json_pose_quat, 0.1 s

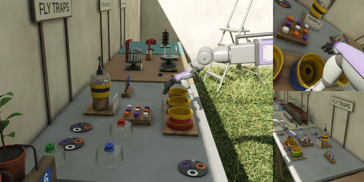R 683 -194 96, 0 0 -100, 86 -50 0, 93, tips 14 -22 116, 22 116 111, 4 117 115, -13 118 112, -28 113 90. Base. Camera 833 1066 521, 3 -95 -30, -100 -4 0
{"arm": {"position": [0.683, -0.194, 0.096], "rotation": [0.000, -0.867, -0.498, 0.000], "gripper": 0.093, "thumb": [0.014, -0.022, 0.116], "index": [0.022, 0.116, 0.111], "middle": [0.004, 0.117, 0.115], "ring": [-0.013, 0.118, 0.112], "little": [-0.028, 0.113, 0.090]}, "base": [0.000, 0.000, 0.000]}

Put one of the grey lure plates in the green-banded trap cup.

{"arm": {"position": [0.682, -0.194, 0.098], "thumb": [0.015, -0.022, 0.115], "middle": [0.004, 0.118, 0.115]}}
